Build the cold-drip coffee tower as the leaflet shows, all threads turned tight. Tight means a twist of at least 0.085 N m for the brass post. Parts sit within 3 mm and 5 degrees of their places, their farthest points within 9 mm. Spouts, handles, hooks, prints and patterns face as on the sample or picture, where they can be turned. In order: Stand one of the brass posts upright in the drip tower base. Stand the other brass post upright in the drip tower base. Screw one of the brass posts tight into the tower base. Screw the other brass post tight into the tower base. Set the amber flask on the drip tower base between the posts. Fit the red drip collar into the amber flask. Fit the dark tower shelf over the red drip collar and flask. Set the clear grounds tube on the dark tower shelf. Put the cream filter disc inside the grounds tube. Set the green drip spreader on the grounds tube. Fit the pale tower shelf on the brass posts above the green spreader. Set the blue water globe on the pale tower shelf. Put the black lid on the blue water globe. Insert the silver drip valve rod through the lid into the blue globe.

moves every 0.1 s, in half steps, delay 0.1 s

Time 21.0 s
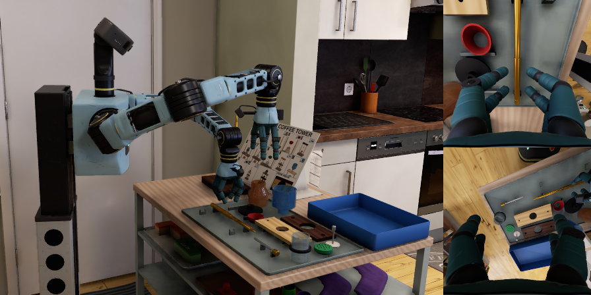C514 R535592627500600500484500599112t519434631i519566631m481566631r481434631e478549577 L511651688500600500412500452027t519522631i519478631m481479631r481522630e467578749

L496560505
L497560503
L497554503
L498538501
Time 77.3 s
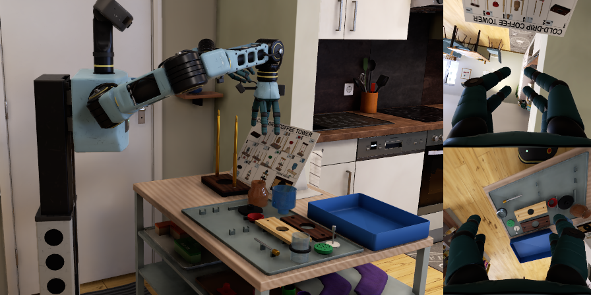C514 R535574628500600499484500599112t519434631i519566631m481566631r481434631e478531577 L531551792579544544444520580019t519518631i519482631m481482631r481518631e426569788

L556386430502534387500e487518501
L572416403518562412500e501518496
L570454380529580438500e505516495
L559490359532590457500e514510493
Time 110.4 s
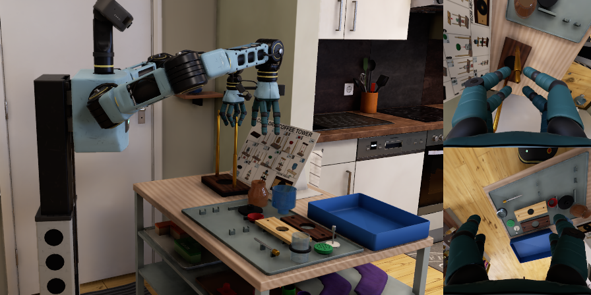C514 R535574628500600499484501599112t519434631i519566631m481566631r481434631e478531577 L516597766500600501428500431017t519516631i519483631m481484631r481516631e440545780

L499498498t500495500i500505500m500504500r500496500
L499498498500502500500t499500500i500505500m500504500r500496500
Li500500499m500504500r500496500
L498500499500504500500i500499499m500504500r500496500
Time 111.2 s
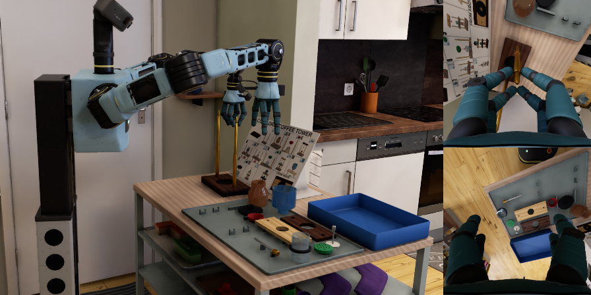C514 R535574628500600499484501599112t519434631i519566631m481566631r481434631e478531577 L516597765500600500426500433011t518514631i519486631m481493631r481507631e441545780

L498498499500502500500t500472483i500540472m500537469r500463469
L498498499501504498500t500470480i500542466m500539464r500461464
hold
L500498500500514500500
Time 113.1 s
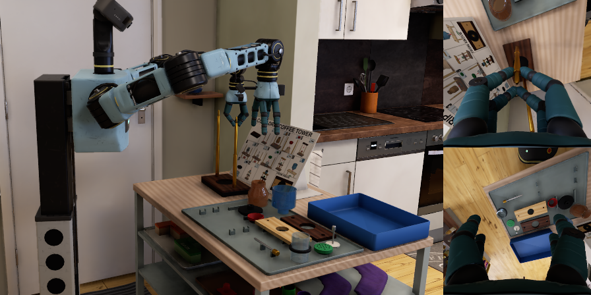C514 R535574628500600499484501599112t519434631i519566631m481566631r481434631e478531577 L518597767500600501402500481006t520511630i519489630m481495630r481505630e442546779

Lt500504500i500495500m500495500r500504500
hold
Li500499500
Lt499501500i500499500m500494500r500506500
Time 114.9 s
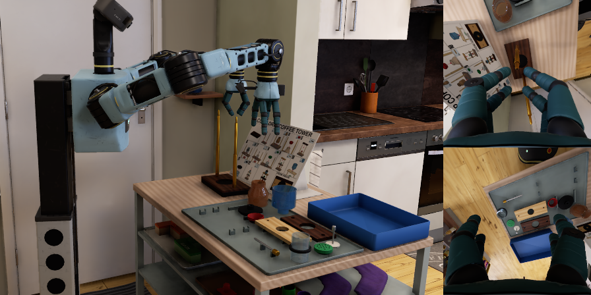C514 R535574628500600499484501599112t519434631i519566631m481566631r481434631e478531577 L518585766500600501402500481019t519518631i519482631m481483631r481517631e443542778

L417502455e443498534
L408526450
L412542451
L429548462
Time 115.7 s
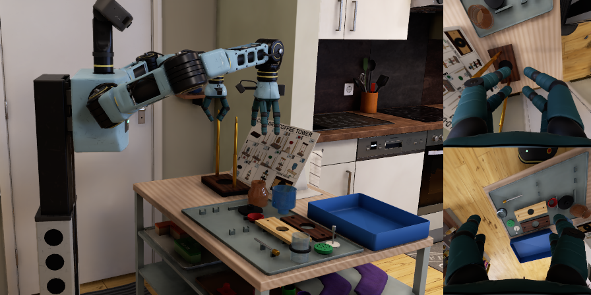C514 R535574628500600499484500599112t519434631i519566631m481566631r481434631e478531577 L498591755500600501402501481019t519518631i519482631m481483631r481517631e428545786

hold
hold
L496498499 B500500496
B499499484
B498498467
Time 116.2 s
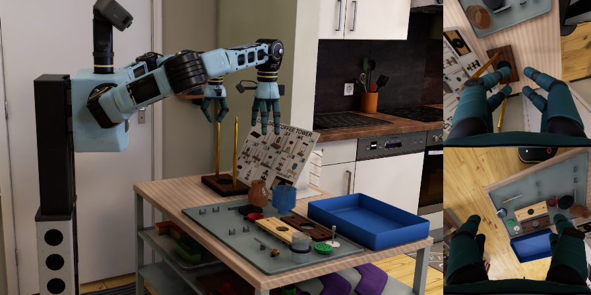C514 R535574627500600499484501599112t519434631i519566631m481566631r481434631e478531577 L497591754500600501402500482019t519518631i519482631m481483631r481517631e428545786

B496497451
B495496439
B495495432
B495495429
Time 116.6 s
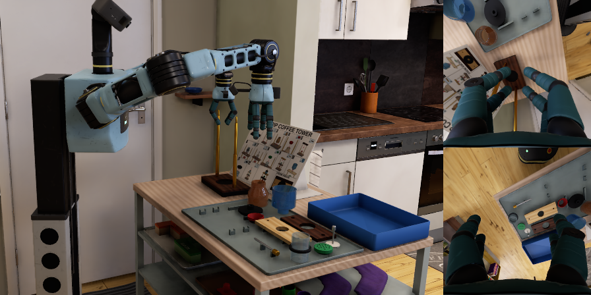C514 R528574609500600499496501600112t519434631i519566631m481566631r481434631e465531566 L507591740500600500400500494019t519518631i519482631m481483631r481517631e442545780

B495495432
B495496439
B496497451
B498498465
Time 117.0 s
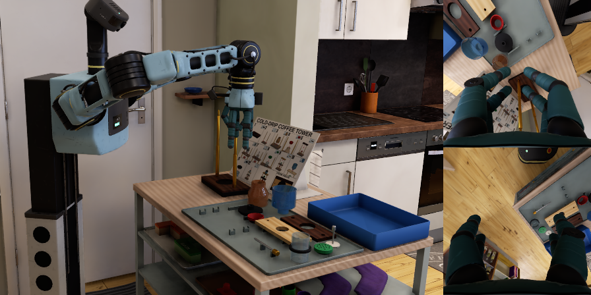C514 R514574582500600500516500599112t519434631i519566631m481566631r481434631e443531552 L518591714500600501401500514019t519518631i519482631m481483631r481517631e462545767

B499499483
hold
hold
R497498503
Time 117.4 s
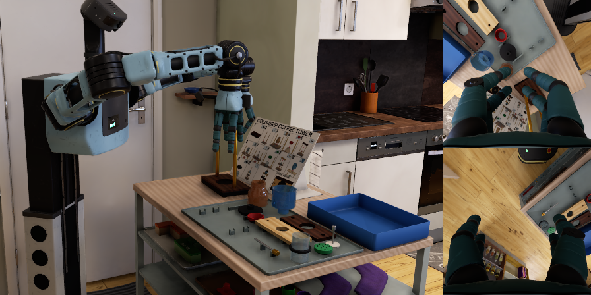C514 R507574573500600500522500598112t519434631i519566631m481566631r481434631e436531549 L520591705500600501402500520019t519518631i519482631m481483631r481517631e469545761

hold
hold
L497498497
hold
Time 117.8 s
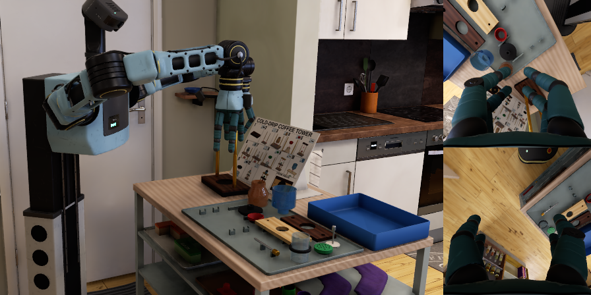C514 R508574574500600500522501598112t519434631i519566631m481566631r481434631e436531549 L520591706500600501402500520019t519518631i519482631m481483631r481517631e468545762

hold
hold
L507518512500498500500t500509500i500491500m500490500r500510500
L518540524500496500500t500516500i500484500m500483500r500517500
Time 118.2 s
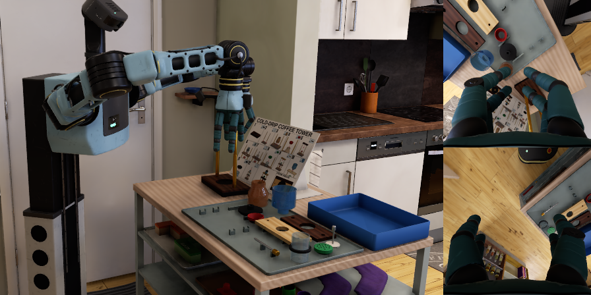C514 R508574574500600500522501598112t519434631i519566631m481566631r481434631e436531549 L520591706500600501402500520019t519518631i519482631m481483631r481517631e468545762

L533570540500492500500
L542590553500490500500r500509500
L550604561500488500500
L551610564501486498500
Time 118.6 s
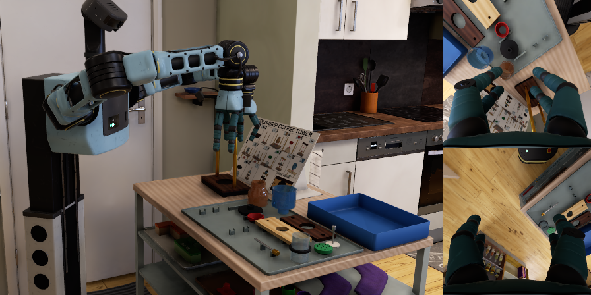C514 R507574574500600500522500598112t519434631i519566631m481566631r481434631e436531549 L525601711500600501401500516048t519533631i519468631m481468631r481532631e468549762

L553612564501486498500
L551612564501486498500
L548604559499488498500e519528484
L544592553499490498500e520522481
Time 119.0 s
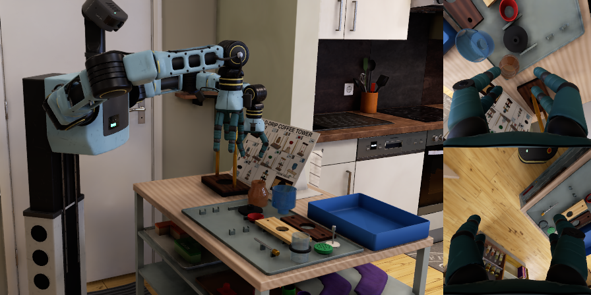C514 R508574574500600500522501598112t519434631i519566631m481566631r481434631e436531549 L534619722499600500400499509050t519533631i519467631m481466631r481533631e470554762

L534572544501492498500
L525554532501494498500
L514530518
hold
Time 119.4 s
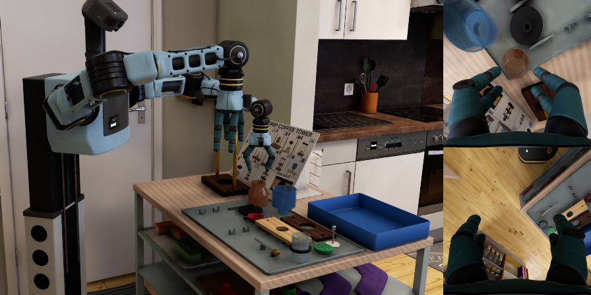C514 R508574574500600499522501598112t519434631i519566631m481566631r481434631e436531549 L541633729499600500400499503050t519533631i519467631m481466631r481533631e473558759

hold
hold
L498498499
hold
L499508498
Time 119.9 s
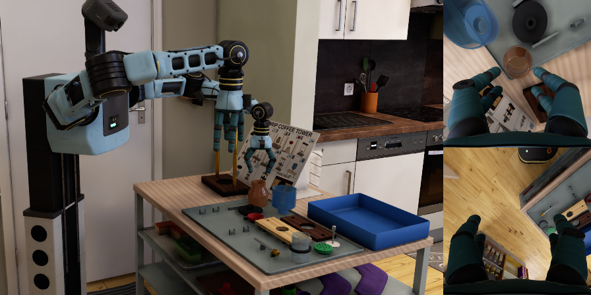C514 R507574574500600500522501598112t519434631i519566631m481566631r481434631e436531549 L542635731500600500400500503050t519533631i519467631m481466631r481533631e473558759

L497526495501500498500
L496544493
L496558493
L497560495
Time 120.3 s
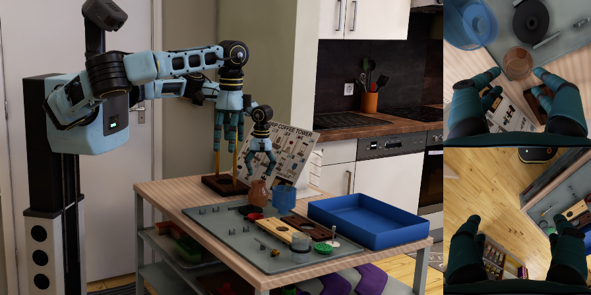C514 R508574574500600500522501598112t519434631i519566631m481566631r481434631e436531549 L542638730500600500400500503050t519533631i519467631m481466631r481533631e474560758

L496552499
L498536499
hold
L498506499
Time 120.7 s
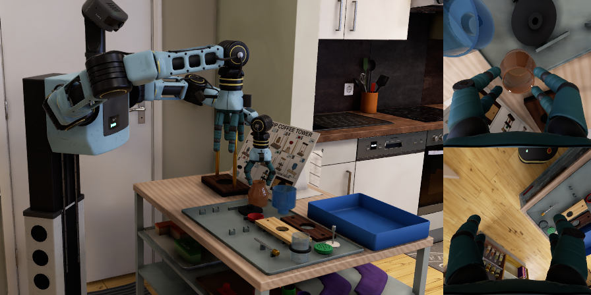C514 R508574574500600500522501598112t519434631i519566631m481566631r481434631e436531549 L542647730500600500400500503050t519533631i519467631m481466631r481533631e475563756

hold
hold
Lt500495500i500505500m500505500r500495500
L498500499
Lt500495500i500505500m500505500r500495500
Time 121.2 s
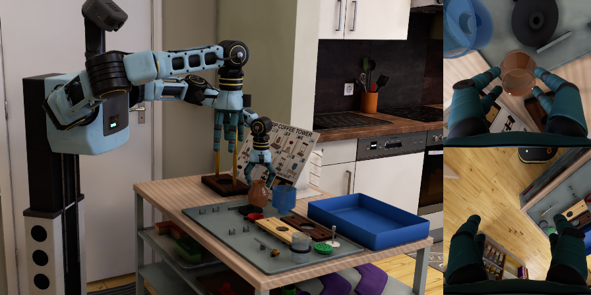C514 R508574574500600500522501598112t519434631i519566631m481566631r481434631e436531549 L542648730500600500400500503049t519532631i519467631m481467631r481533631e475564756

Lt500495500i500505500m500505500r500495500
Lt500495500i500505500m500505500r500495500
Lt500499500i500500501m500505500r500498500
Lt500497499i500505499m500505499r500495499
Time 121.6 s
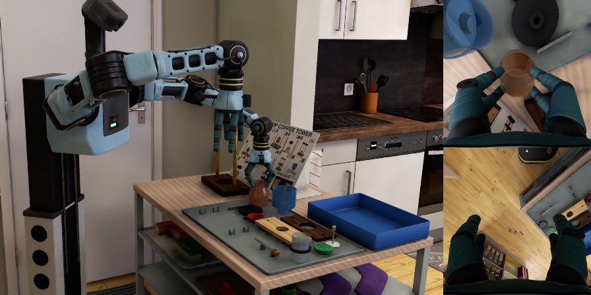C514 R508574574500600500522501598112t519434631i519566631m481566631r481434631e436531549 L542649730500600500400500503039t519527631i519472631m481473632r481528632e476564756

Lt500492498i500513497m500512497r500487497
Lt500490497i500516496m500515496r500485496
hold
Li500514496
L496494499
L496474499
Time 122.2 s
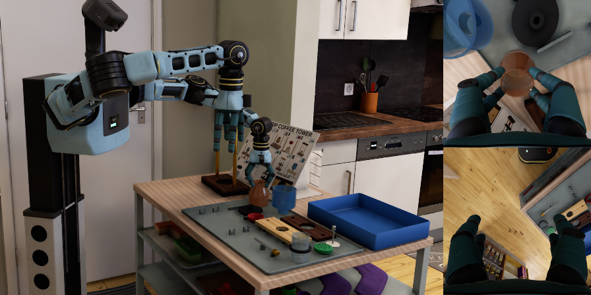C514 R508574574500600500522501598112t519434631i519566631m481566631r481434631e436531549 L542649730500600500400500503036t519525631i519473631m481474631r481526631e476564756

L496452501500498500500
L495432511500486500500
L493422527500472500500
L490422553500446500500t500491497i500516495m500516495r500484495
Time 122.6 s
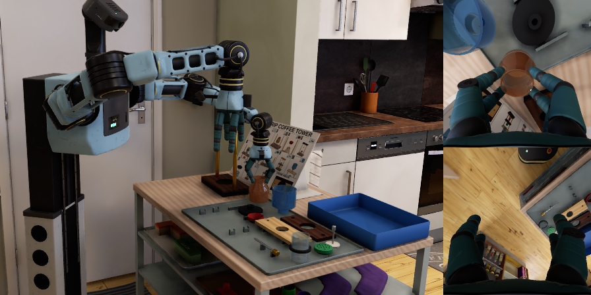C514 R508574574500600500522501598112t519434631i519566631m481566631r481434631e436531549 L542643730500600500400500501035t519525631i519473631m481474631r481526631e474562758

L488426574500424500500t500489497i500518494m500518494r500482494
L486436589500408500500t500488497i500520494m500520494r500480494
L483444599500402500500m500519494
L482456605500398500500
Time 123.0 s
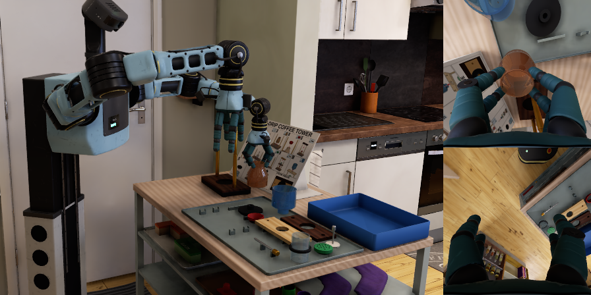C514 R508574574500600500522500598112t519434631i519566631m481566631r481434631e436531549 L540631741501600500407501464035t519525630i519474631m481474631r481526631e468558764

L483466609500398500500e469490523
L482482611500398500500
L482496613500398500500
L482510613500398500500
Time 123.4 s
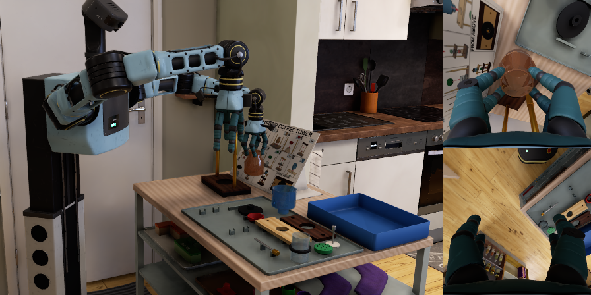C514 R508574574500600500522501598112t519434631i519566631m481566631r481434631e436531549 L538625759501600500442500419035t519525630i519474631m481474631r481526631e462557769

L482522613502400501500
L483530609502400501500
L479538602502404501500
L468538580500416500500
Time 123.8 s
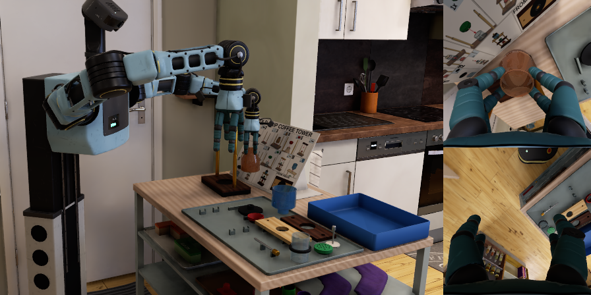C514 R508574574500600500522501598112t519434631i519566631m481566631r481434631e436531549 L535628778500600499497499400035t519525630i519474631m481474631r481526631e460558770

L452536555501432498500
L433526517502456499500
L420518489
L413510468
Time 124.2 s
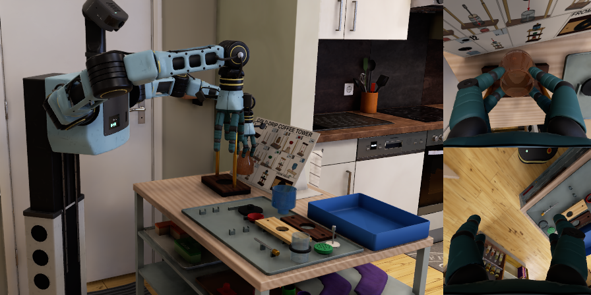C514 R508574574500600499522501598112t519434631i519566631m481566631r481434631e436531549 L529635789500600500539500408035t519525630i519474631m481474631r481526631e455560773

L413506462
L423504463
L438502469
L462502479
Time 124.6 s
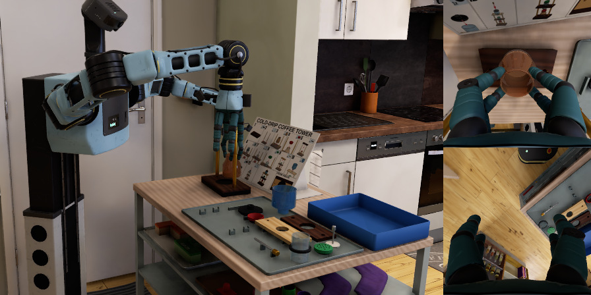C514 R507574574500600500522501598112t519434631i519566631m481566631r481434631e436531549 L515637784501600501542500409035t519525630i519474631m481474631r481526631e440561779

L480500488
hold
hold
hold
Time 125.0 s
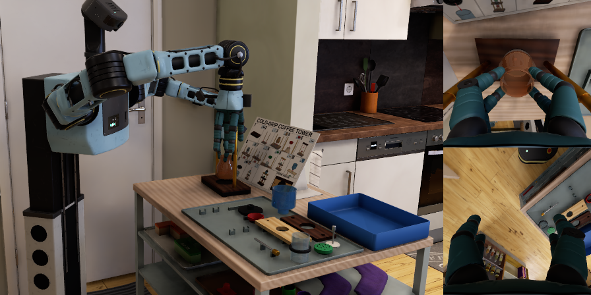C514 R508574574500600499522501598112t519434631i519566631m481566631r481434631e436531549 L511637781501600501541500409035t519525630i519474631m481474631r481526631e436562780

hold
hold
hold
L497496497
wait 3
L498506499498500501500
L499516502497500503500
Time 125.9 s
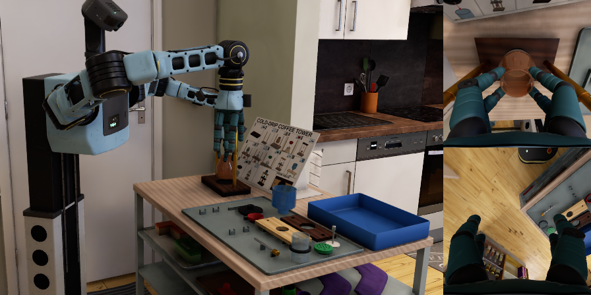C514 R508574574500600499522501598112t519434631i519566631m481566631r481434631e436531549 L510637781500600500541500409035t519525630i519474631m481474631r481526631e436562780

L499520502
L498520499
L499516498
L497514497
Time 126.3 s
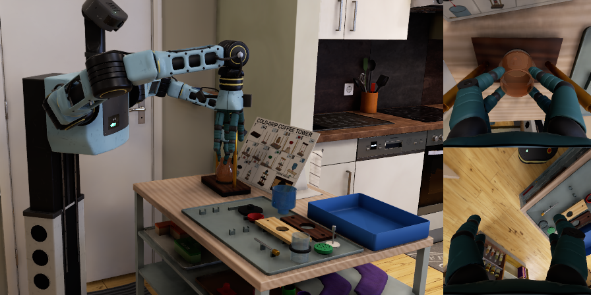C514 R508574574500600499522501598112t519434631i519566631m481566631r481434631e436531549 L511641781499600499541500409035t519525630i519474631m481474631r481526631e438562780

L496516499
L496518499i501520494m501519494r501480494
L496514499
hold
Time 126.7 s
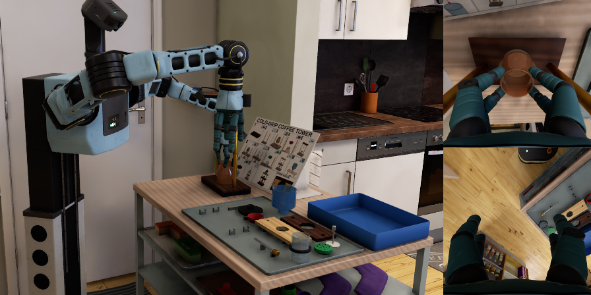C514 R508574574500600499522501598112t519434631i519566631m481566631r481434631e436531549 L511644782499600499541500409035t519525630i519474631m481474631r481526631e439562779

L499500498
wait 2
Lt499489498i501520494m501519494r501480494
Lt499494499i501510497m501510497r501490497
Lt500500499i500499500m500499500r500499500
Lt500502500i500498500m500498500r500502500
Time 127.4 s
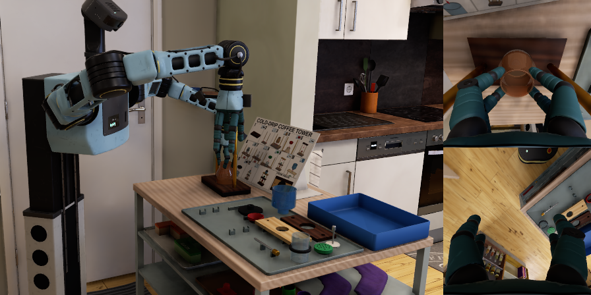C514 R508574574500600500522501598112t519434631i519566631m481566631r481434631e436531549 L511644781499600499541500409037t519526631i519473631m481473631r481527631e439562779

Lt500504500i500496500m500496500r500504500
L498486499t500510500i500491500m500491500r500510500
L498464499t500510500i500491500m500490500r500510500
L489446495t500506500i500494500m500494500r500506500
L474440489i500498500e463504507
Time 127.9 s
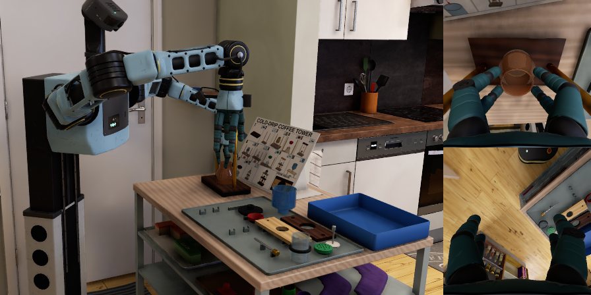C514 R508574574500600499522501598112t519434631i519566631m481566631r481434631e436531549 L511643781499600499541500409053t519535631i519465631m481466631r481534631e439562779

L450452478e442512509
L423470464e421518510
L400488448499502502500
L388498432498508501500
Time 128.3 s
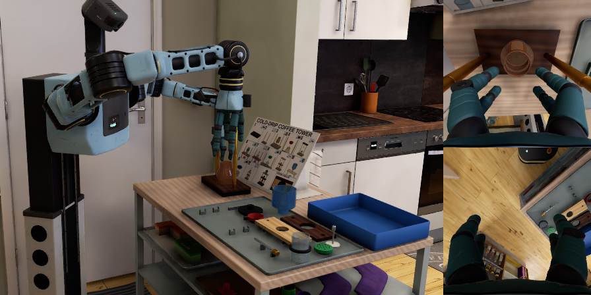C514 R508574574500600500522501598112t519434631i519566631m481566631r481434631e436531549 L504635779499600499541500409057t519536631i519463631m481464631r481536631e430563781

L395504413495520505500
L415508392492538506500e451502497
L438512376489552509500e490502499
L456514366487560511500e522500502
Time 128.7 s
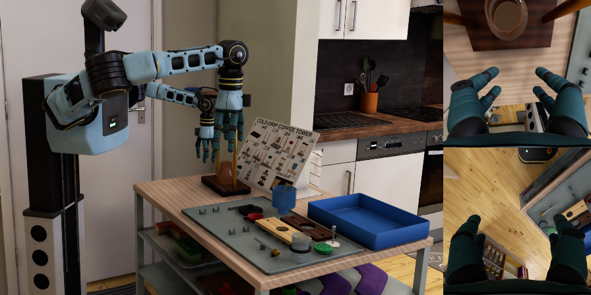C514 R507573574500600500522501598112t519434631i519566631m481566631r481434631e436531549 L488635766498600498533499405057t519536631i519463631m481464631r481536631e415564781

L469516361486566513500e557494503
L481518358488568515500e593492500
L496518356489570516500
L510520358491570516500
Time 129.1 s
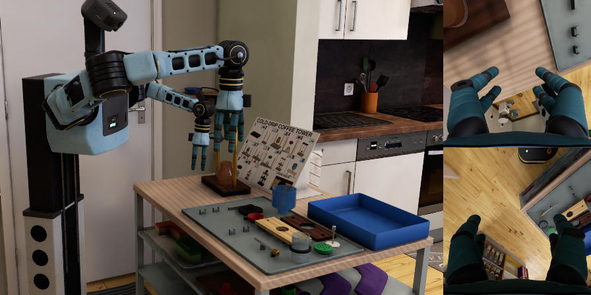C514 R508574574500600499522501598112t519434631i519566631m481566631r481434631e436531549 L482637744490599494498494400057t519536631i519463631m481464631r481536631e422564781

L526520360493568517500
L542522362495568517500
L557522368497568518500
L572520372497568518500e678490380
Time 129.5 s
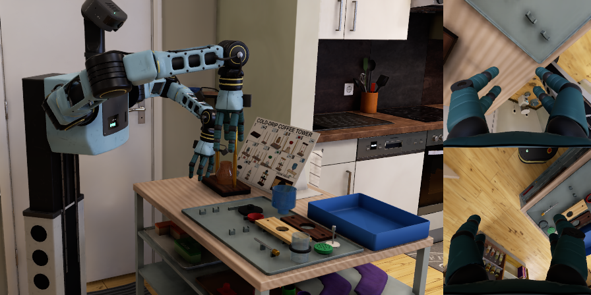C514 R508574574500600499522501598112t519434631i519566631m481566631r481434631e436531549 L486641721479598497461489409057t519536631i519463631m481464631r481536631e449562776

L584520382500568516500
L596518389502568515500
L603518402505568514500
L607518411507566512500
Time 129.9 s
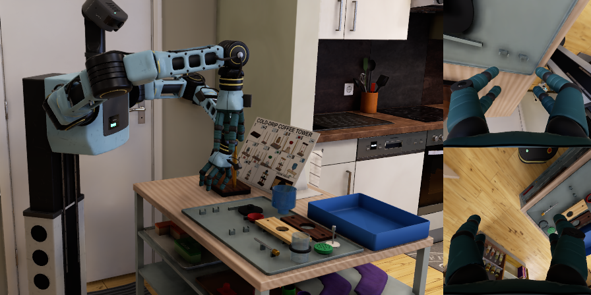C514 R508574574500600499522501598112t519434631i519566631m481566631r481434631e436531549 L499644702469595508430483430057t519536631i519463631m481464631r481536631e476561756

L603516424508560510500
L592514436506552508500
L574510450505542505500
L556508463503534503500
